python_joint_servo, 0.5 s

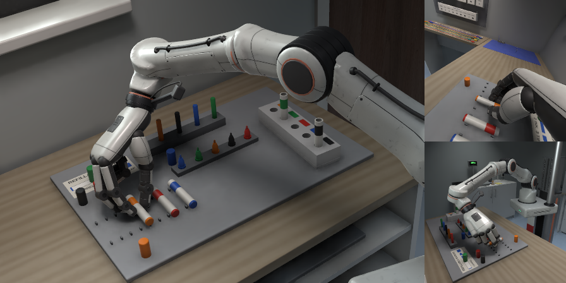R joints -30 60 50 -108 -97 130, 543 473 39, -35 -7 -93, -26 97 2, 13, tips 22 51 177, 33 84 178, 9 85 178, -14 58 86, -31 57 77. Torso joints 510. Base. Camera -476 557 858, 80 -20 -56, -30 -95 -9
arm.servo_j([-0.531, 1.050, 0.881, -1.879, -1.697, 2.274])
arm.gripper.move(0.013)
arm.move_thumb(0.022, 0.051, 0.177)
arm.move_index(0.033, 0.084, 0.178)
arm.move_middle(0.009, 0.085, 0.178)
arm.move_ring(-0.014, 0.058, 0.086)
arm.move_little(-0.031, 0.057, 0.077)
torso.move(0.510)
base.move(0.000, 0.000, 0.000)

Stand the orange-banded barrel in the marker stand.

arm.servo_j([-0.530, 1.042, 0.891, -1.880, -1.696, 2.272])
arm.gripper.move(0.000)
arm.move_thumb(0.022, 0.057, 0.175)
arm.move_index(0.033, 0.082, 0.178)
arm.move_middle(0.008, 0.083, 0.177)
arm.move_ring(-0.015, 0.058, 0.086)
arm.move_little(-0.030, 0.057, 0.077)
